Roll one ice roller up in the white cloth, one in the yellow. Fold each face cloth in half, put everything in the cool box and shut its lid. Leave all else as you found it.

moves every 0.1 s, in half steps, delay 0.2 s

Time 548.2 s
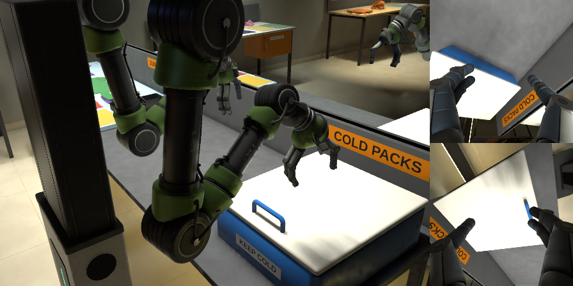C525 R565620463516598512405519474093t500445645i512555647m488554647e485613400 L518613575517598512544482588092t500555645i512446647m488446646e446614512

R527490483
R515494490
hold
hold
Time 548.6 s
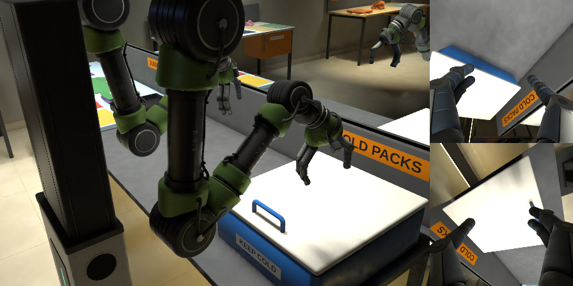C525 R572618460517598513404519479093t500445645i512555647m488554647e488614405 L518613575517598512544482588092t500555645i512446647m488446646e446614512

hold
hold
hold
hold
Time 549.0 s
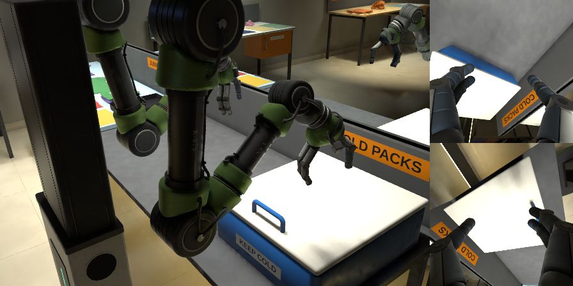C525 R572618460517598513404519479093t500445645i512555647m488554647e488614405 L518613575517598512544482588092t500555645i512446647m488446646e446614512

hold
hold
hold
hold
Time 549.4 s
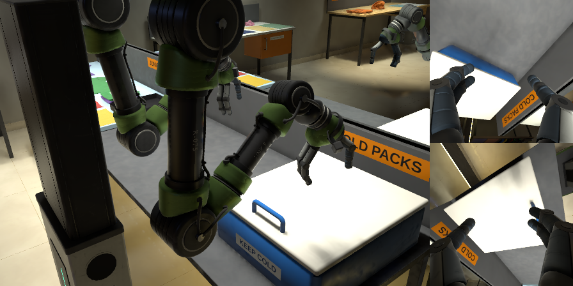C525 R572618460517598512404519479093t500445645i512555647m488554647e488614405 L518613575517598512544482588092t500555645i512446647m488446646e446614512

done
